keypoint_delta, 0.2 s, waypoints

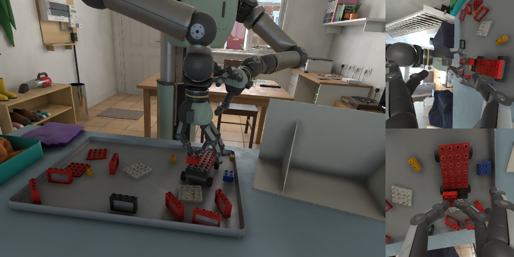R 19 300 573, 0 100 0, 95 0 -31, 6, tips 0 -9 145, 23 83 143, 0 14 147, -23 80 144. L 92 174 689, -57 33 -75, 9 93 35, 87, tips 0 53 145, 23 -100 132, 0 -51 147, -23 -100 132. Base. Camera 410, 2 38 92, 100 -6 0

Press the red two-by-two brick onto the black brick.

R500500500505500498494500502t500505498i500500500m500492497r500501500 L498515502490499504520496487t500500500i500496497m500500500r500496497 B500500500
